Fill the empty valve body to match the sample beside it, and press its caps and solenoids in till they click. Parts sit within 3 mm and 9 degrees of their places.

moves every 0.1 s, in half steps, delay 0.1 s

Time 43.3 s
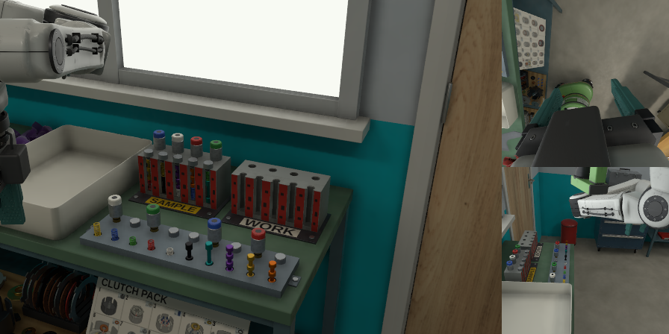C526 R428594388500600500508500400094e431550469

hold
B500499501
B501495504
B503489509
B505483513
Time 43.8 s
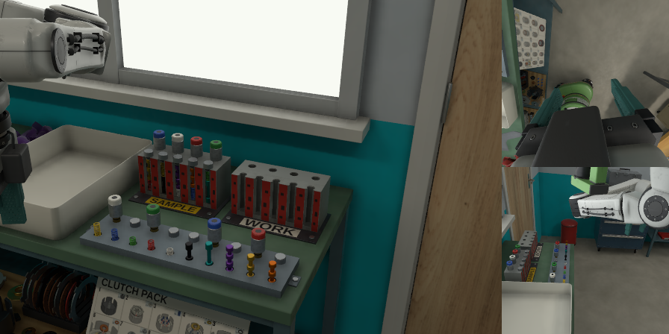C526 R428594388500600500508500400094e431550469

B506478517
B508473522
B509468526
B511463530
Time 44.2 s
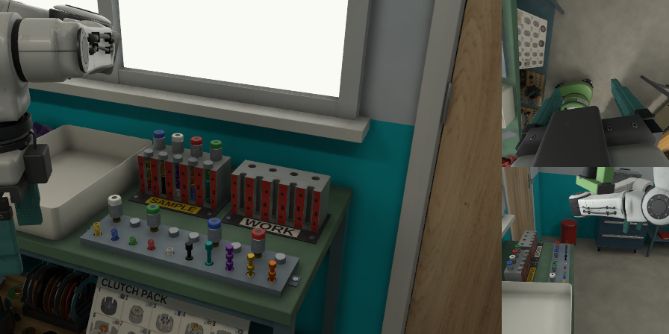C526 R435594387500600500514500401094e433550468

B512459533
B514455537
B515451540
B516446543
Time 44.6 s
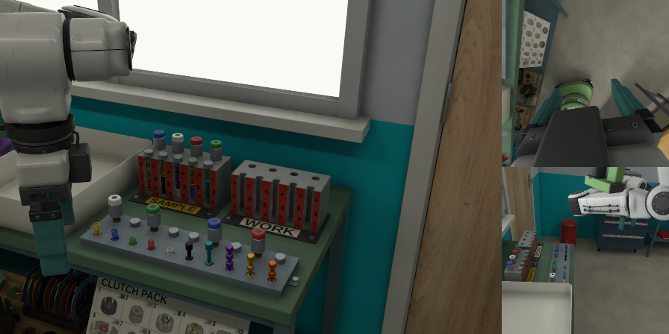C526 R447594388500600500525500403094e436550468

B517443546
B519440549
B520438551
B521435552
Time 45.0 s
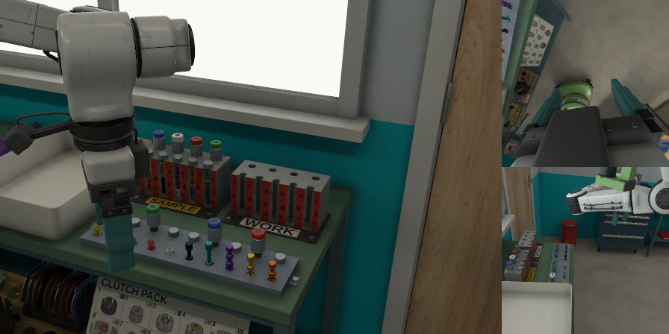C526 R464594390500600500538500408094e441550468

B521433554
B522432556
B522431557
B522430557
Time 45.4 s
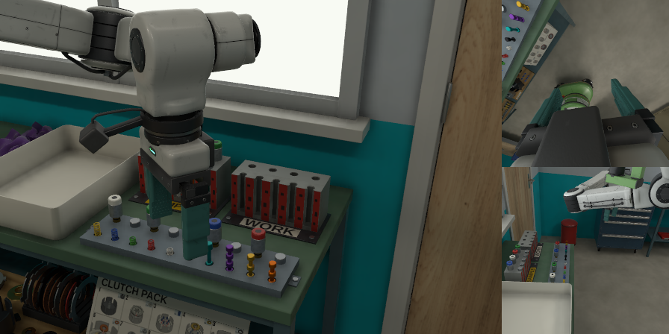C526 R482594396500600500553500415094e447550469

B522430557
B523430557
B523430556
R500500500 B522431556
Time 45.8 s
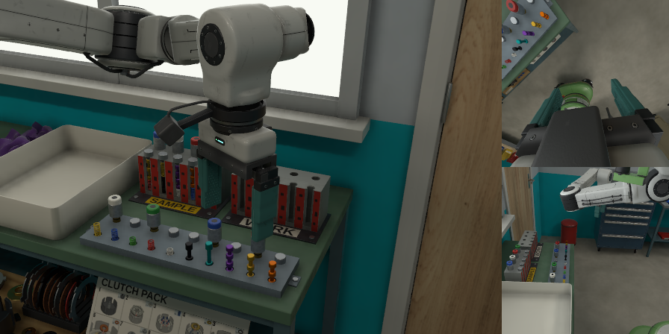C526 R500594406500600500567500426094e452550472

B521433555
B520435553
B520437551
B519439549
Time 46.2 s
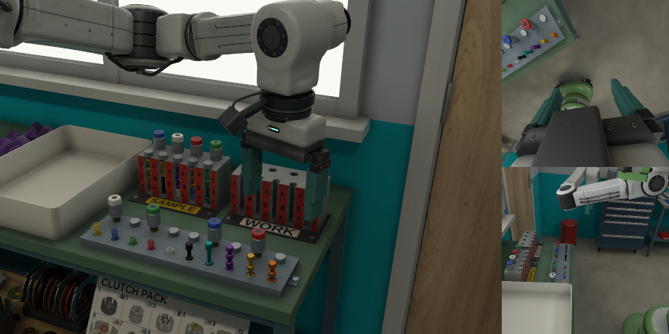C526 R515594417500600500578500438094e457551474

B518442547
B517446544
B516450541
B514453538
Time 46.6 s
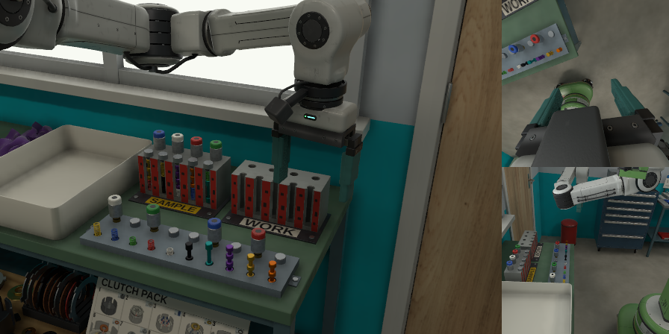C526 R527594430500600500587500450094e462551478

B512457535
B511462531
B510467527
B508472523
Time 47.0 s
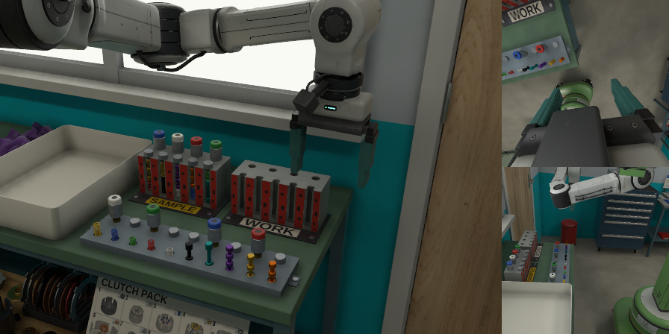C526 R533594438500600500591500458094e463551480

B507476519
B505482515
B504487510
B502493505
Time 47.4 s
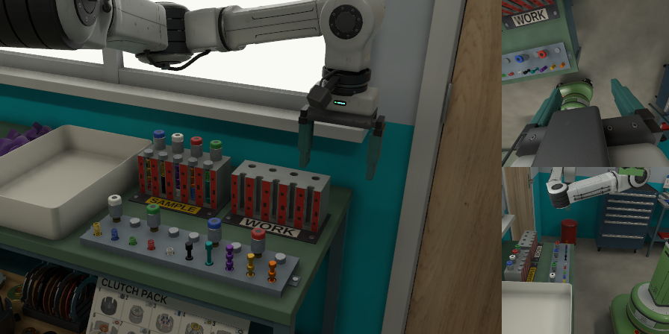C526 R536594444500600500593500463094e464551482

hold
hold
hold
hold
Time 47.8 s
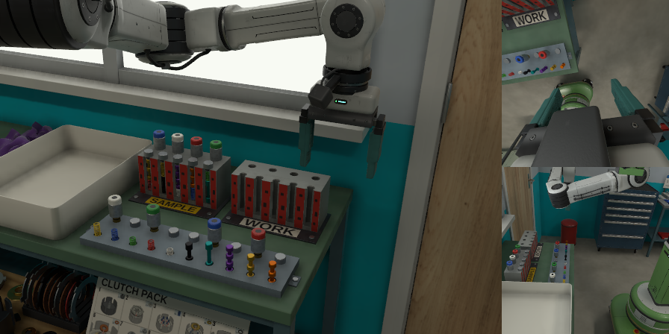C526 R536594444500600500593500464094e465551482

R482500513502500500500e479484509
R461504525504500497500e452472517
R439506543508500497500e424474518
R424508551508500497500e403486513
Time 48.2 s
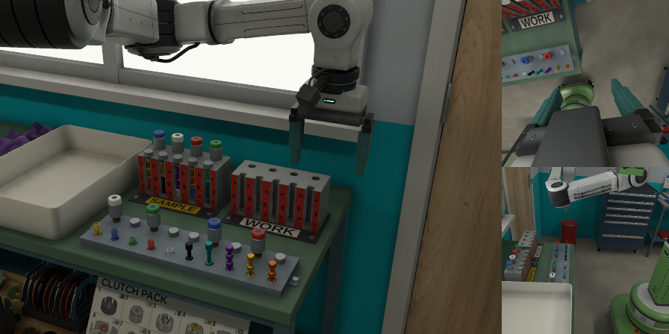C526 R529595449501600503593500464094e456547485

R413508556510500497500
R407508557510500497500
R404508553512500496500
R404510549512500496500e376492478
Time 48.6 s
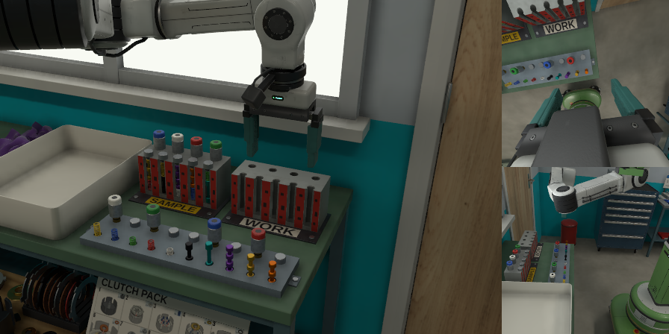C526 R513596460504600509593500464094e438546485

R403508543512500496500e377486470
R401508542512500496500e376482460
R400510538512500496500
R397510532512500496500
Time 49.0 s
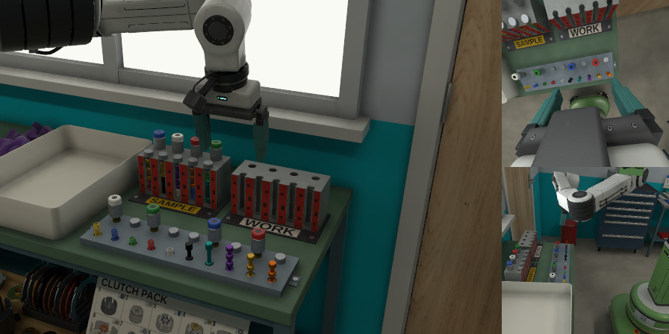C526 R492598469507598518593500463094e411544479

R397508528512500496500
R396508524512500496500e381480411
R396510520512500496500e388476400
R393510514512500496500e394476385
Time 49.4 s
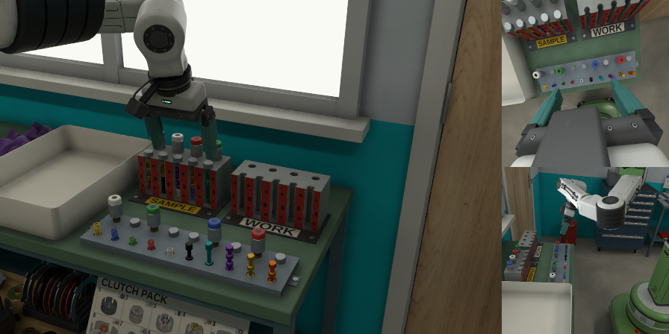C526 R471600475510596526593500463094e385541463

R392508510510498497500e401494368
R396508506510498497500
R407508502510500497500
R421506501510500497500
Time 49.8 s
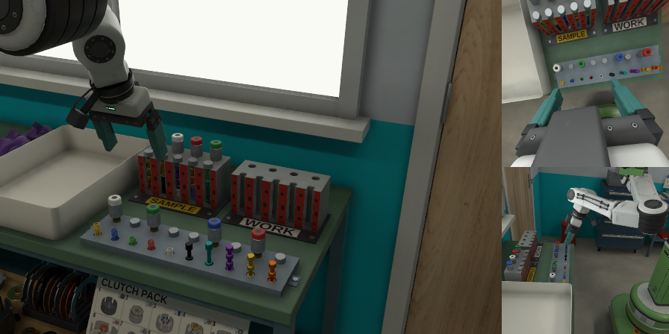C526 R449603477513593533593500464094e364539436

R443504500508500497500
R462502501
R478502499502500500500
R486502500
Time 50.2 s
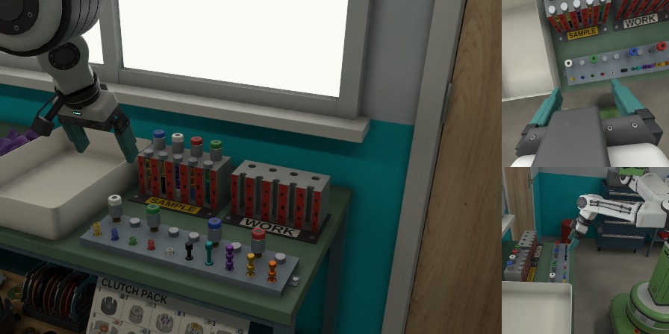C526 R438603477514592537593500463094e357535418

R492500499
R494500501
hold
hold
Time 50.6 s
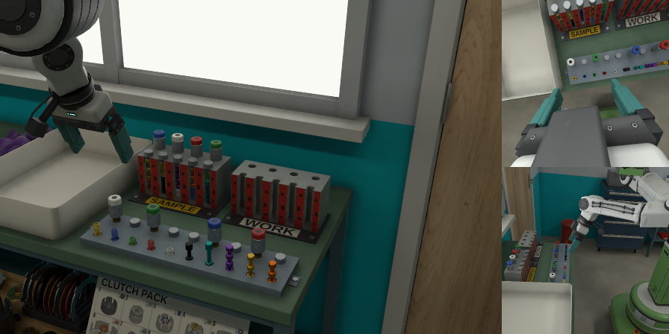C526 R436604477514592538593500463094e356535415

hold
R510518499494500501460
R522538499488500504460
R534562499481500509460
R542576498475500511500
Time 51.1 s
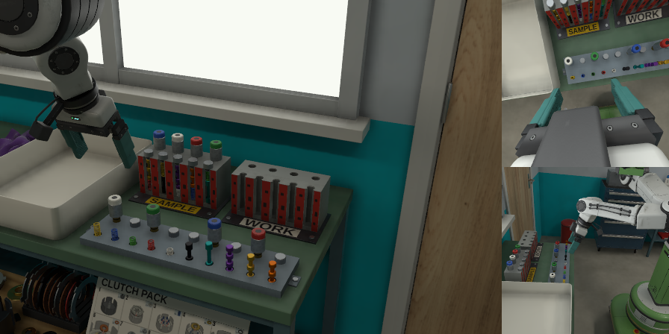C526 R438608477514593534593500463094e358537419

R548588498471500512460
R548590496469500512460e561552595
R544584496469500512460e566548586
R540578495471502512463e564546570
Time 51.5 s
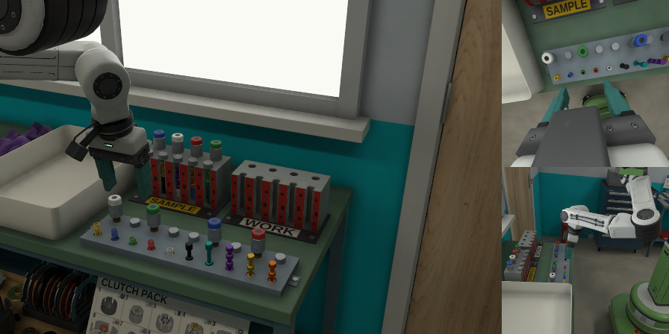C526 R447625476506599515593500463063e368548439

R530576498481500507500e550546542
R520574499490500503500
R510558501498500500500
R504538499
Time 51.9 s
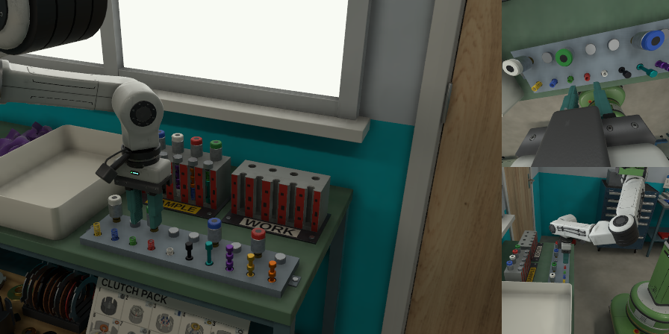C526 R454643476500600499593500463026e380560449

R500522500
R500512500
hold
hold
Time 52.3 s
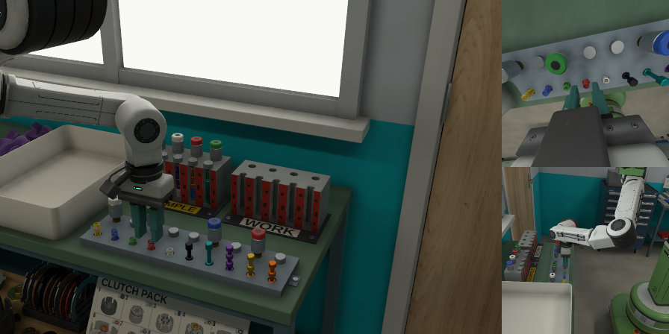C526 R454648476500600500593500463026e381561449

hold
R500500500
hold
R502506500
R504512501
R502520500
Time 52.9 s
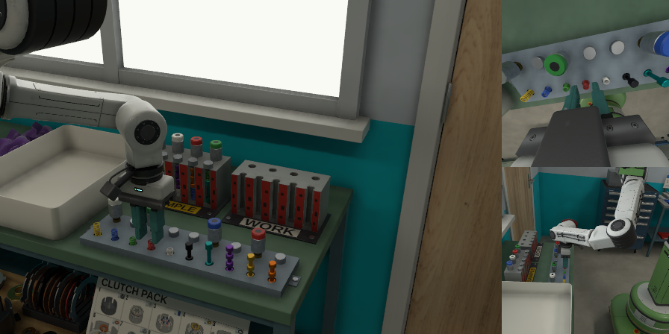C526 R455649476500600500593500463026e381562449

R500522500
R500516500
hold
hold
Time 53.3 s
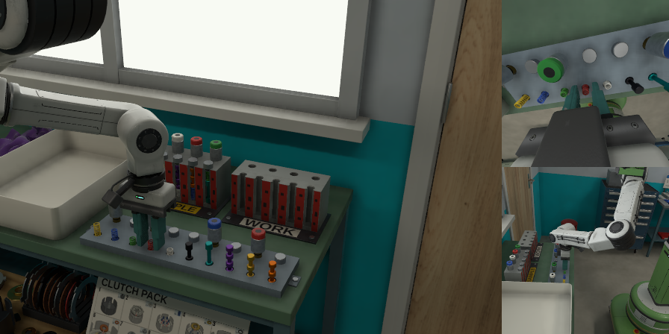C526 R455652476500600500593500463026e382564448

R500498498500500500484
hold
hold
hold
hold
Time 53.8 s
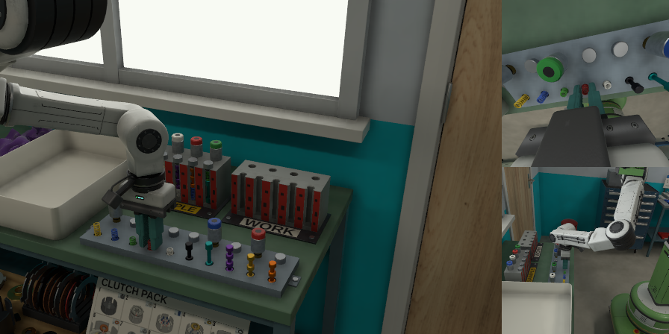C526 R455652476500600500593500463013e382564448

hold
R500496500
R500476500500500500497
R502452502
R509424509e492462519
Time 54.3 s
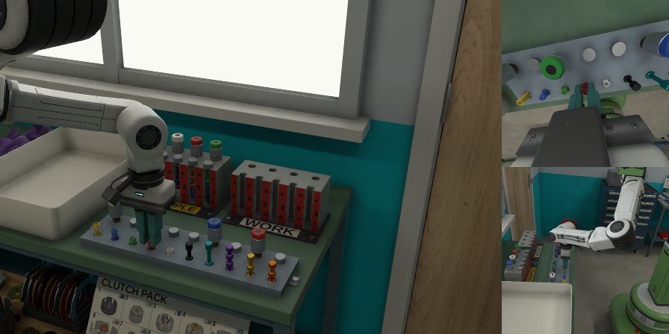C526 R455649476500600500593500463012e382563448

R519408518e500454532
R537408533
R555422549
R569446563
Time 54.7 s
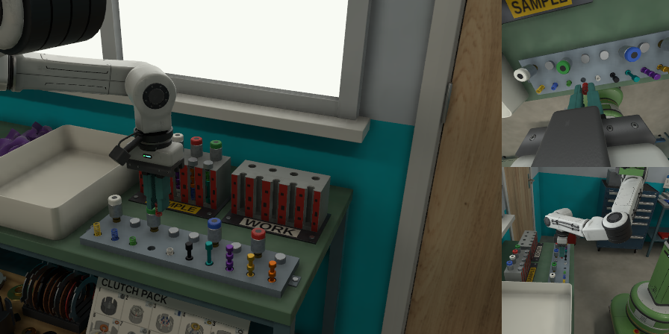C526 R460631481500600500593500463012e382555454

R576466570
R583482574e582492566
R585486575
R583488578
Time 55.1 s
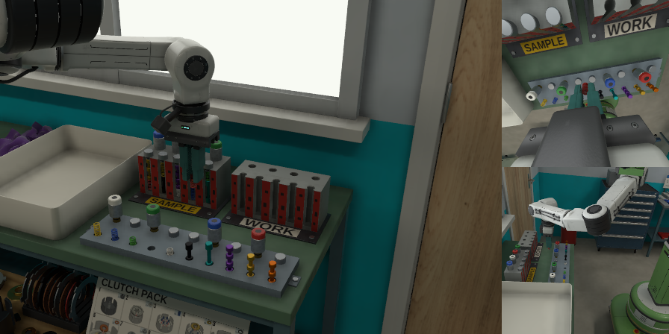C526 R477625496500600499593500463012e397553468

R583490576
R578492572e590490542
R571494565e585488535
R549508546
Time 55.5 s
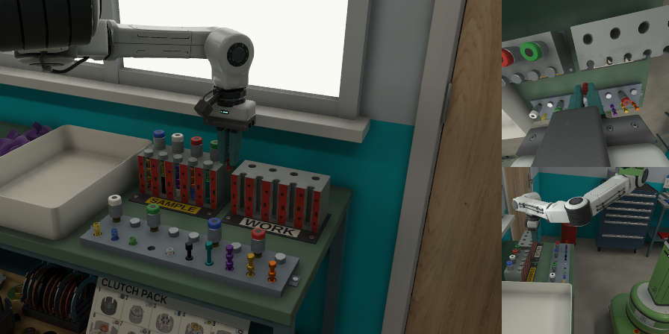C526 R494622511500600499593500463012e416551479

R525524523
R505524509
R500514502
R498506500
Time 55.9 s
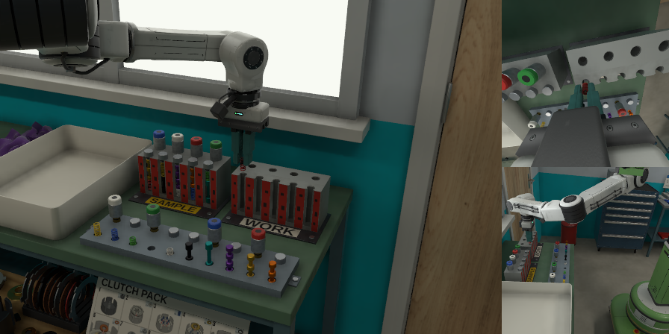C526 R499626516500600500593500463012e425552481

hold
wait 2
R502502500
R502508500
R502516500
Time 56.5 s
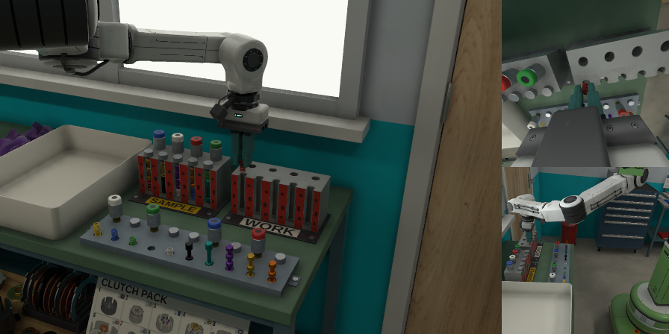C526 R499627516500600500593500463012e425553481

R500522500
R500520500
R500516500
R500508500
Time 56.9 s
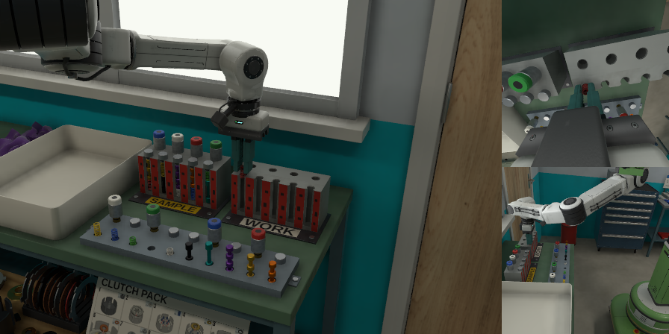C526 R499631516500600500593500463012e426555480

hold
R500500500
hold
hold
R500500500500500500506
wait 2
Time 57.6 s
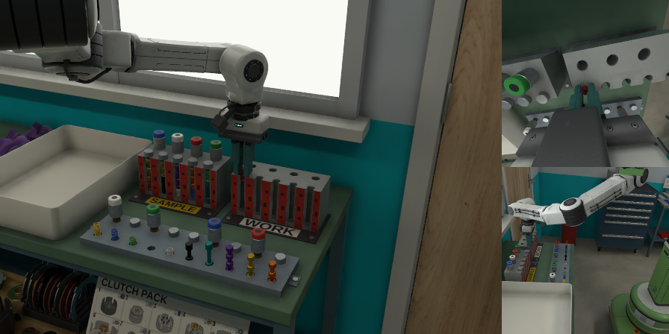C526 R499632516500600500593500463012e427556480

hold
hold
hold
R499488494500500500509
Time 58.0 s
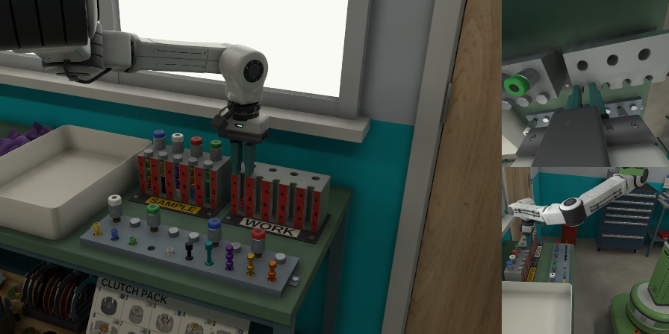C526 R499632516500600500593500463018e427556480

R500472484
R503470459e482486500
R506490425e477498495
R508508398e476512489
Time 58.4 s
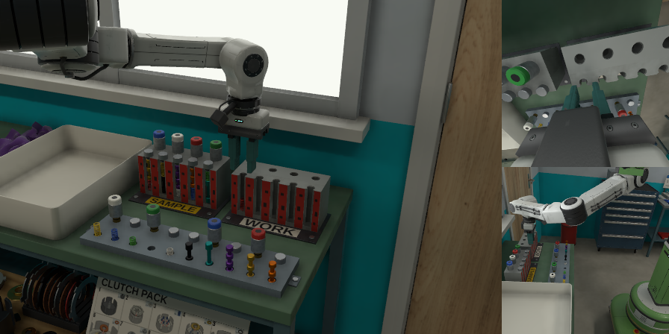C526 R499628512500600500593500463027e424554480

R509514388
R509512388
R509512388
R509514386e501522490
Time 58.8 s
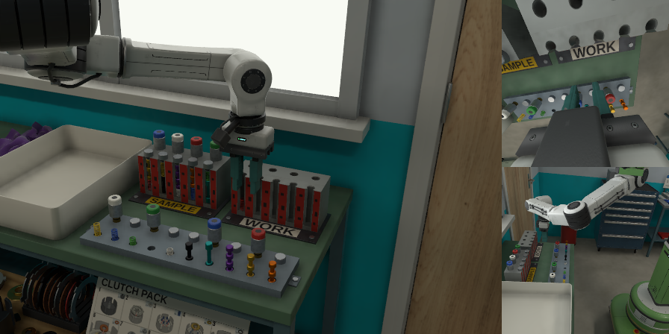C526 R501630490500600500593500463027e420558477

R509514386
R508518392
R507524402
R506532425
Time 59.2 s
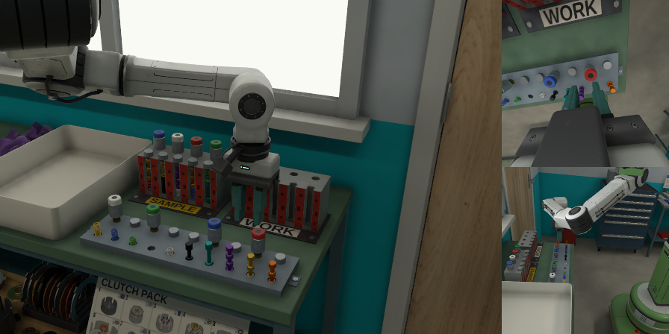C526 R503634464500600500593500463027e422566474

R503536459
R500532486
R500522498
R500510500e504498501
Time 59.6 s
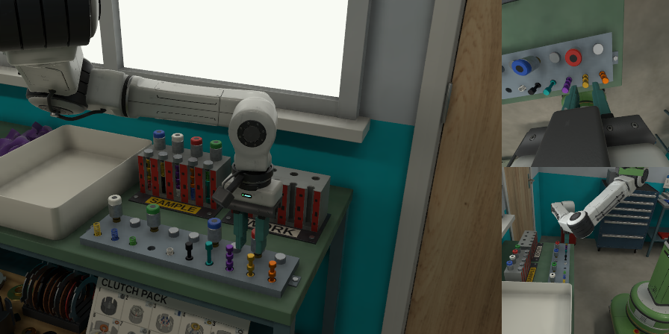C526 R503640456500600500593500463027e423570472

hold
hold
R500500500
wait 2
R500506500
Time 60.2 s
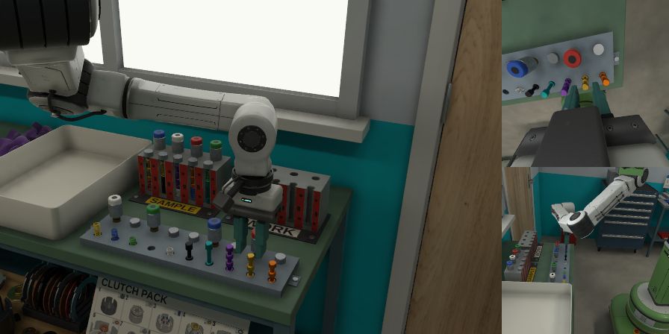C526 R503642456500600500593500463027e423569472

R500514502
R500520500
R500520500
R500512500
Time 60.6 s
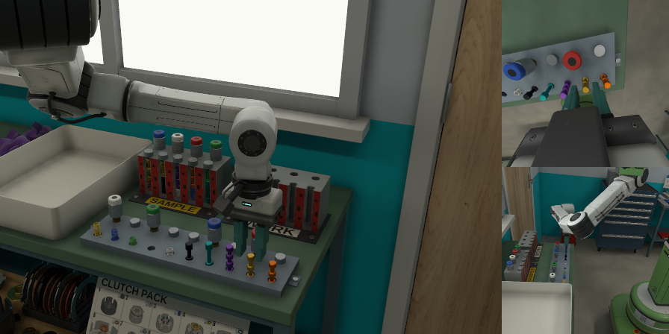C526 R503644456500600500593500463027e423571471

R500504500
hold
R500500500502500500483
hold
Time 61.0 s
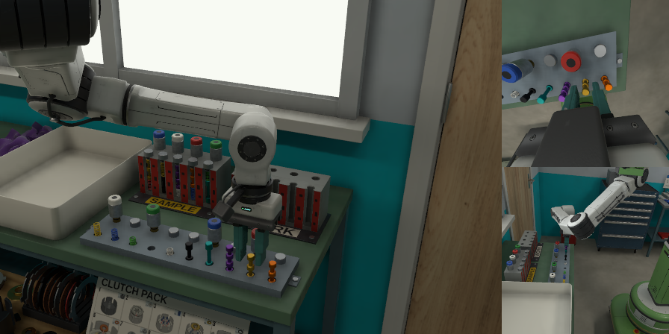C526 R503646456500600500593500463027e423571471

hold
hold
hold
hold
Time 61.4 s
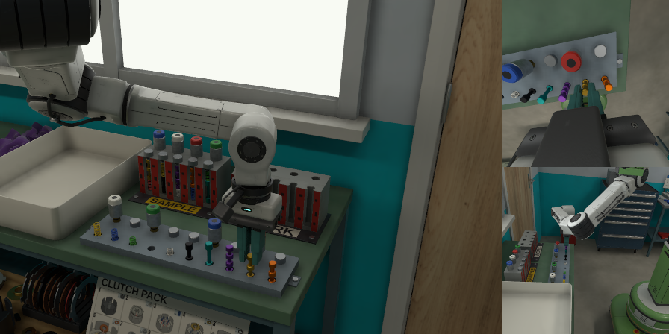C526 R503646457500600501593500463013e423571471

R500494500
R500476500
R500452502
R499424510
R497406525e496452527
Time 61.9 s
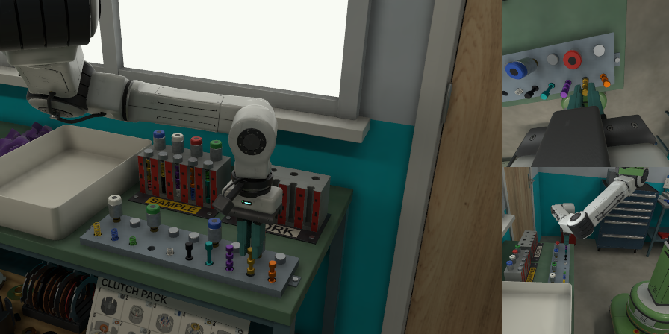C526 R504641457500600501593500463013e423570472

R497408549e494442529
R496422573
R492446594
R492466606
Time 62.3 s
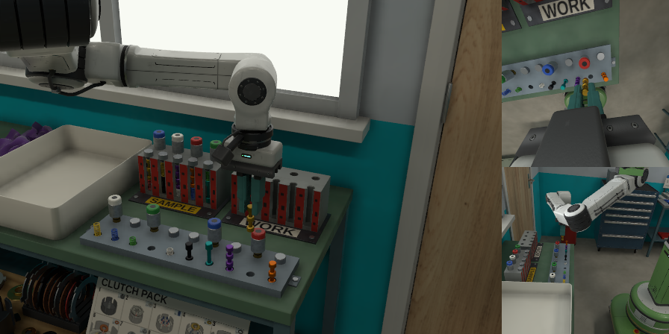C526 R503622469500600501593500463013e420557478

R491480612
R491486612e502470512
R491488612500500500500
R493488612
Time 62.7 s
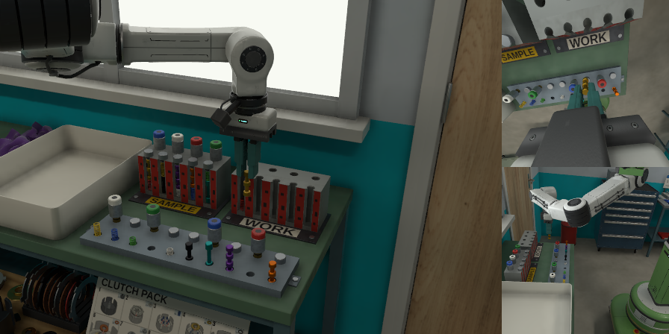C526 R501618489500600500593500463011e419552479

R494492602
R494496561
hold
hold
